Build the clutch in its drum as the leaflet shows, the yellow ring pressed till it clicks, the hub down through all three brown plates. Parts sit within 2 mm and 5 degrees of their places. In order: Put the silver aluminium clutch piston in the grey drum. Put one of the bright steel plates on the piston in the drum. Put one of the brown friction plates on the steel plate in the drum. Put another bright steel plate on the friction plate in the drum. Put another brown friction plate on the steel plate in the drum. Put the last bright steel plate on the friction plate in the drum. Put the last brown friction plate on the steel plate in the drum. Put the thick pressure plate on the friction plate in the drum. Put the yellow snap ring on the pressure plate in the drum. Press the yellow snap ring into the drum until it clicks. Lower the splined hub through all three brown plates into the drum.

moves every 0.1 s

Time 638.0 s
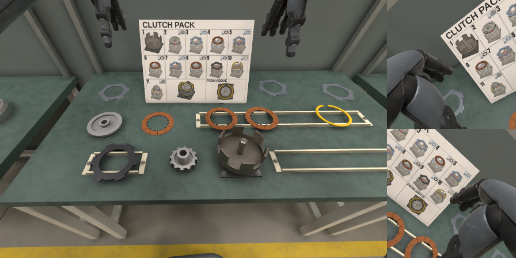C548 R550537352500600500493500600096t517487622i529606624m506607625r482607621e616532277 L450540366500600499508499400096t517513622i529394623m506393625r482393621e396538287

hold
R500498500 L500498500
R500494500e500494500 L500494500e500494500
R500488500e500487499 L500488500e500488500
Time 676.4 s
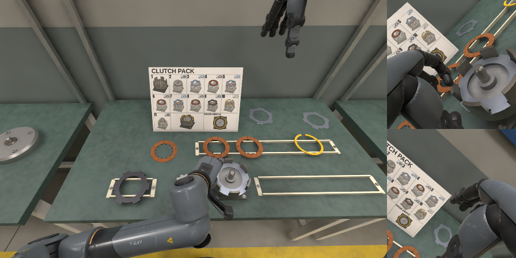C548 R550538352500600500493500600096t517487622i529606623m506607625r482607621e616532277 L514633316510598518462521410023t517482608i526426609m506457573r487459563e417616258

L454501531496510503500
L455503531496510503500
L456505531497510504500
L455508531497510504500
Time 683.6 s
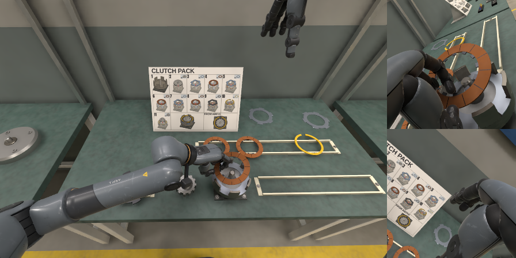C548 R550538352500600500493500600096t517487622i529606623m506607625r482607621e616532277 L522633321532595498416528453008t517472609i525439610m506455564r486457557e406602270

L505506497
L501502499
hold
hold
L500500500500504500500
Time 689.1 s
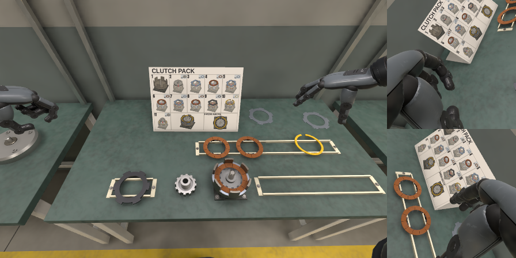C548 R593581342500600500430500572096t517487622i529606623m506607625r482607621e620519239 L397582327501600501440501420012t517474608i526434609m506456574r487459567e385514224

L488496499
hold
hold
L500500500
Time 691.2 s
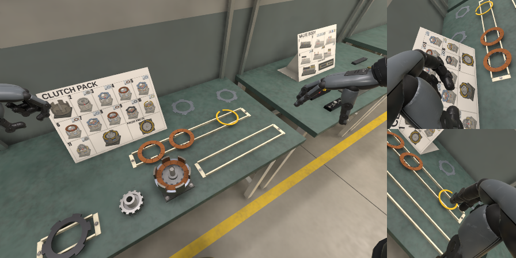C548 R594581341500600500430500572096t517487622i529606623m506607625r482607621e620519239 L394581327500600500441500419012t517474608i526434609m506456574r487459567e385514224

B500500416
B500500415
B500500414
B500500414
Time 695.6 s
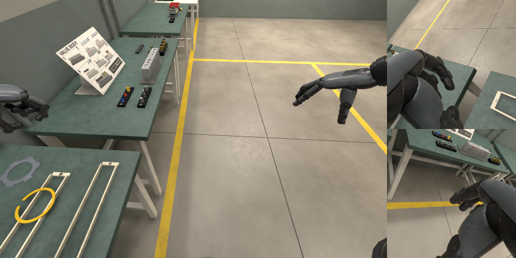C548 R593581342500600500430500571096t517487622i529606623m506607625r482607621e620520239 L394581327500600500441500419012t517474608i526434609m506456574r487459567e385513223

B500500551
R499500501 B500500556
L499500500 B500500561
B500500566
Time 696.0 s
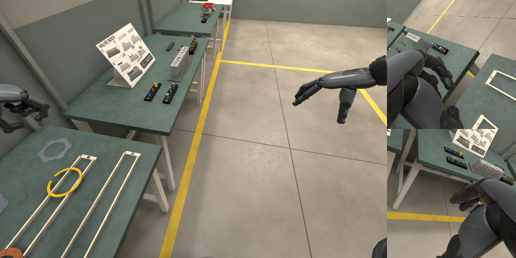C548 R593581342500600500430500571096t517487622i529606623m506607625r482607621e620520240 L393581327500600500441500419012t517474608i526434609m506456574r487459567e385513223

L499500499 B500500571
B500500574
B500500578
B500500580
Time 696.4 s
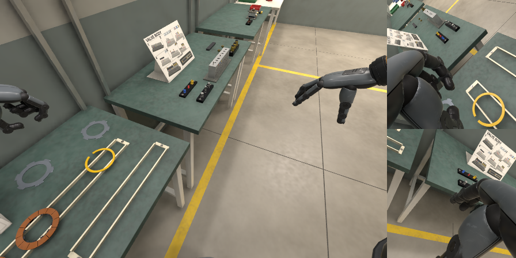C548 R593581342500600500430500571096t517487622i529606623m506607625r482607621e620520240 L393581327500600500441500419012t517474608i526434609m506456574r487459567e385513223

B500500582
R499500500 B500500585
L500500499 B500500586
B500500587
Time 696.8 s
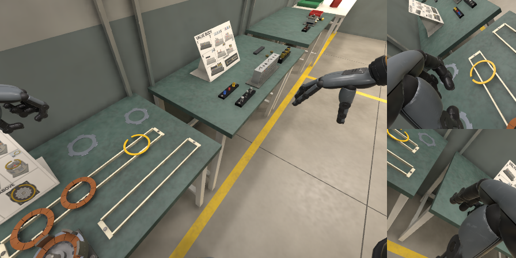C548 R593581342500600500430500571096t517487622i529606623m506607625r482607621e620520240 L393581327500600500441500419012t517474608i526434609m506456574r487459567e385513223

B500500587
B500500587
B500500585
B500500584
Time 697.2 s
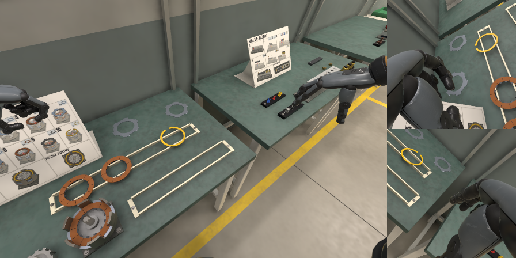C548 R593581342500600500430500571096t517487622i529606623m506607625r482607621e620520240 L393581327500600500441500419012t517474608i526434609m506456574r487459567e385513223

B500500581
B500500578
B500500574
R501500499 B500500572
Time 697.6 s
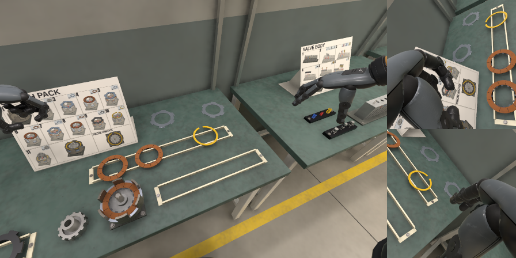C548 R593581342500600500430500571096t517487622i529606623m506607625r482607621e621520240 L393581327500600500441500419012t517474608i526434609m506456574r487459567e385513223

B500500568
B500500563
B500500557
R501500500 B500500553
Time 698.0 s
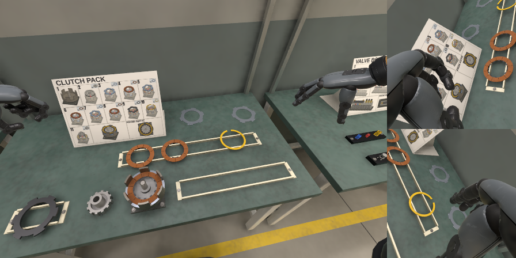C548 R593581342500600500430500571096t517487622i529606623m506607625r482607621e621520240 L393581327500600500441500419012t517474608i526434609m506456574r487459567e385513223

B500500547
L501500501 B500500542
B500500536
B500500529
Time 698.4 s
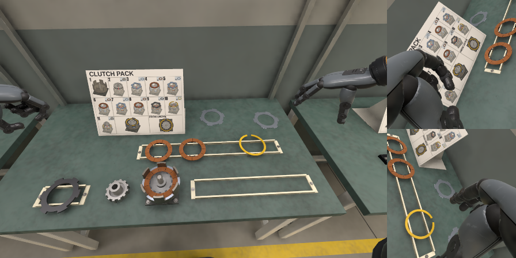C548 R593581342500600500430500571096t517487622i529606623m506607625r482607621e621520240 L393581327500600500441500419012t517474608i526434609m506456574r487459567e385513223

R501500499 B500500521
L501499500 B500500515
R502500499 L502499500 B500500509
hold
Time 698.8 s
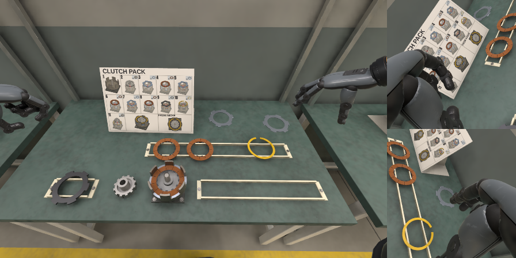C548 R593581342500600500430500571096t517487622i529606623m506607625r482607621e620520240 L394581327500600500441500419012t517474608i526434609m506456574r487459567e385513223

hold
hold
B500500500
Rm500487500r500495501
Rm500461491r502473499
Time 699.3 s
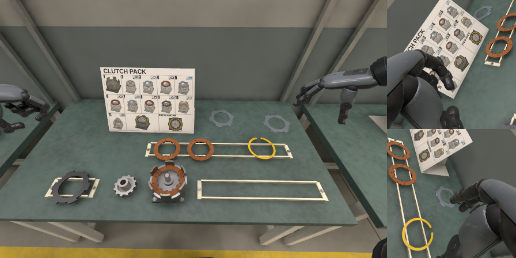C548 R593581342500600500430500571096t517487622i529606623m506600625r482604622e620520240 L394581327500600500441500419012t517474608i526434609m506456574r487459567e385513223

Ri500499500m500443469r505441478
Rm500452455r504440453
Rm500475460r502463448
hold
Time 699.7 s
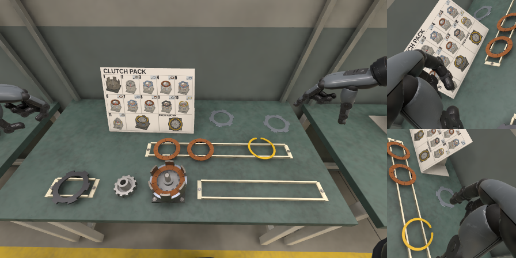C548 R593581342500600500430500571071t517487622i529605624m506545579r487540574e620520240 L394581327500600500441500419012t517474608i526434609m506456574r487459567e385513223

Rr500499490
Rr500500496
R498503502t500504501i499491501r500500498
R493510509500501500500t500510502i499485502m500500499
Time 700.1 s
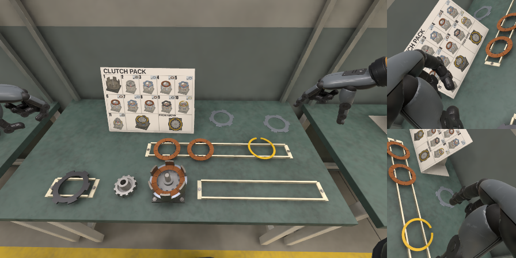C548 R593582343500600500430500572067t517489622i528600624m506544576r487540567e620520240 L394581327500600500441500419012t517474608i526434609m506456574r487459567e385513223

R487518517500502500500t500511502i499484498
R482526526500503500500t500512500i499487492
R479533531500504500500t500511496i499488486
R476536534501505500500t500510491i499490487
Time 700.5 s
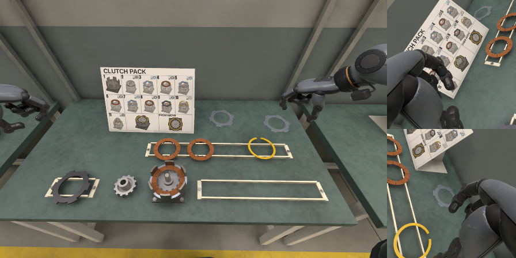C548 R585594354500600499434501575041t517505622i527580614m506544575r487540567e623528251 L394581327500600500441500419012t517474608i526434609m506456574r487459567e385513223

R475536534501505500500t500512485i499491492
R474536533501505500500t500511487i500497497
R474536533501505500500t500509492i500497499
R474536535501505500500t500502501i499494498
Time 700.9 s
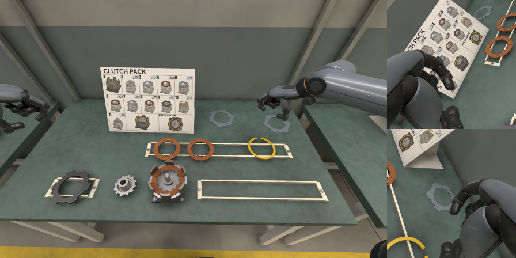C548 R574610369500600499439501579026t517517608i526574609m506544575r487540567e623544267 L394581327500600500441500419012t517474608i526434609m506456574r487459567e385513223

R475536535501504500500t500501500i500499500
R475536534502504500500t501505498i500496499
R475536534502505500500t501513495i499492497m500500497r500500497e479529533
R475537534501505499500t500501499i500501501m500499500r500500501
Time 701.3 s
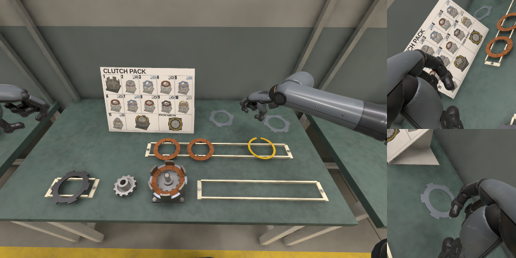C548 R563626383500600499444500583015t518524607i526567607m506544573r487540565e616558283 L394581327500600500441500419012t517474608i526434609m506456574r487459567e385513223

R475536535501505499500i500504501m500500501r500500501
R475536535501505500500m500500502
R477537533501504500500
R480539528501503500500
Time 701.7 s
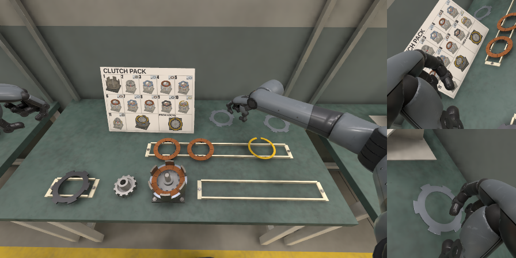C548 R553642397500600499449501586023t517520608i526573609m506544575r487540567e601571296 L394581327500600500441500419012t517474608i526434609m506456574r487459567e385513223

R483538523
R489532516501502499500
R495521509
R499510504
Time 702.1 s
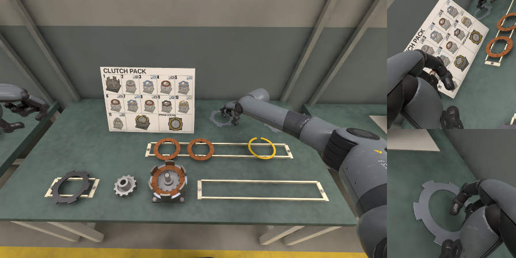C548 R549653403500600499451501587023t517519608i526573609m506544575r487540567e589578302 L394581327500600500441500419012t517474608i526434609m506456574r487459567e385513223

hold
R500500500501500500500
hold
R502503500
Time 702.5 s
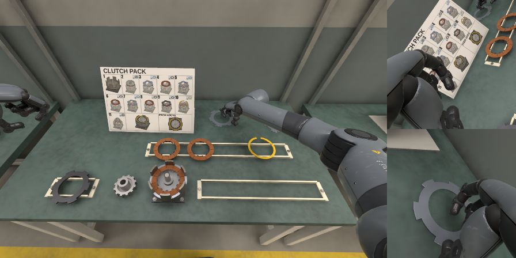C548 R549654404500600500451500587023t517519608i526573609m506544575r487540567e588579302 L394581327500600500441500419012t517474608i526434609m506456574r487459567e385513223

R506509500
R507515499501500500500
R505515499
R501511499
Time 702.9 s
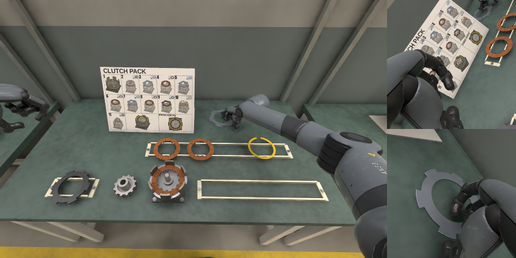C548 R551659403500600501451499587023t517519608i526573609m506544575r487540567e587581302 L394581327500600500441500419012t517474608i526434609m506456574r487459567e385513223

R500505500
hold
hold
hold
R500502500
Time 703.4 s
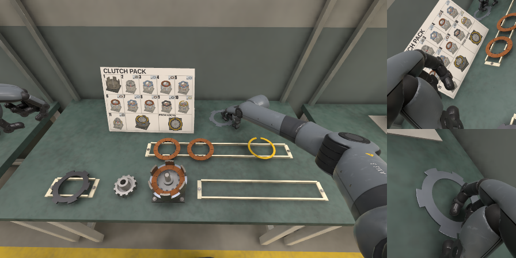C548 R551660404500600501451499587023t517520607i526573608m506544575r487540567e586581302 L394581327500600500441500419012t517474608i526434609m506456574r487459567e385513224

Rt500502501i500498501
Rt500505500i499496500
hold
Ri499495500
Ri499495500
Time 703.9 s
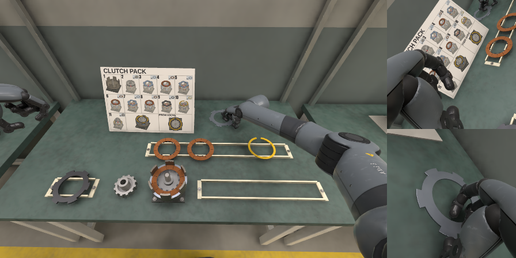C548 R551660404500600501451499587016t517524607i526569608m506544575r487540567e586581302 L394581327500600500441500419012t517474608i526434609m506456574r487459567e385513223

hold
Rt500502500i499496500
Rt500503501i500496501
Rt500503501i500496501
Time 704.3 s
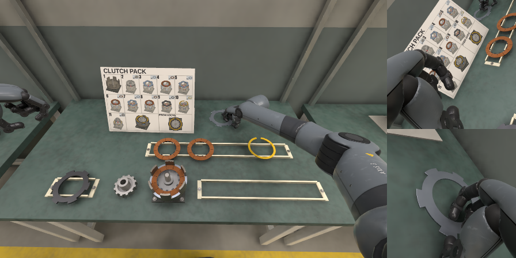C548 R551660404500600501451499587012t517526607i525564609m506544575r487540567e586581302 L394581327500600500441500419012t517474608i526434609m506456574r487459567e385513223

Rt500504500i500498500
Rt500504500i500501500
hold
Rt500499500i500499500
Rt501506498i499491497m500500498r500500498
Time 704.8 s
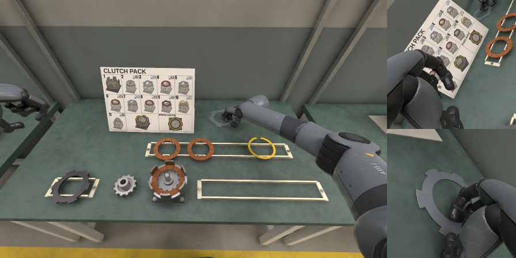C548 R551660404500600501451499587008t517529607i525563609m506544575r487540567e586581302 L394581327500600500441500419012t517474608i526434609m506456574r487459567e385513224

Rt502514494i499484491m500500497r500500497
Rt503520491i498480488
Rt503521490m500500497r500500497
Rt503521490i498479487m500500497r500500497
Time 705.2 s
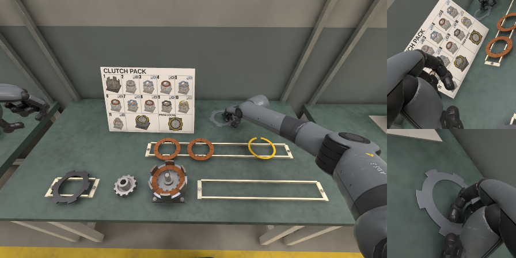C548 R551659404500600501451499587007t517529607i525562609m506544572r487540564e586581302 L394581327500600500441500419012t517474608i526434609m506456574r487459567e385513224

Rm500500497
Rm500500497r500500497
hold
R501501500m500500497r500500497
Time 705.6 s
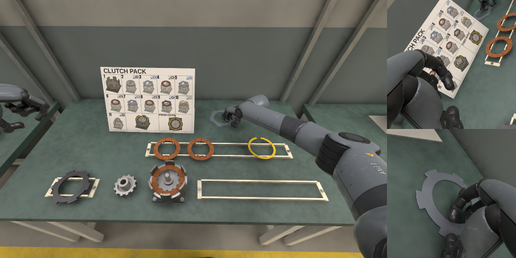C548 R551659404500600501451499587007t517529608i525561609m506544568r487540560e586581302 L394581327500600500441500419012t517474608i526434609m506456574r487459567e385513224

R501495500
R501487500t504522489m500500497r500501498e508490500
R500479500
R500477499
